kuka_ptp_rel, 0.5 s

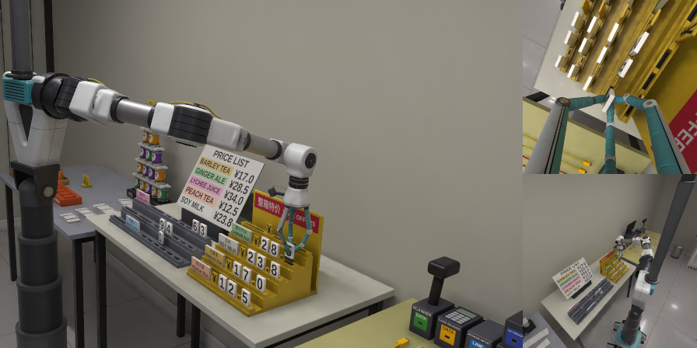R joints 64 84 -81 77 93 -73 8, 412 -722 164, -1 3 -100, 96 -27 -1, 3, tips 0 -13 199, 5 4 199, -4 3 199. Torso joints 523. Base. Camera -898 -1525 774, 79 56 -24, 59 -80 6

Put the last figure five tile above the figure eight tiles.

PTP_REL {A1 -1.35, A2 -0.91, A3 -0.47, A4 -1.16, A5 0.17, A6 1.75, A7 -0.34}
GRIP(0.0)
